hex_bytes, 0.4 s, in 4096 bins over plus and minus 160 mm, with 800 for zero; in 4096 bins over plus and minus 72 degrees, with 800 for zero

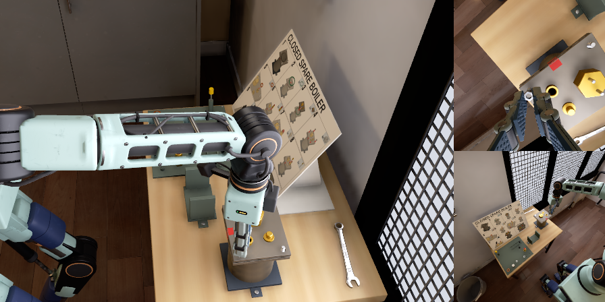R 66 779 538, 0 100 -1, 24 1 97, 12. Base. Camera 1735, 3 70 71, 100 -5 0

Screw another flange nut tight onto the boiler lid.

7FF8158988008007F2FF6800800800
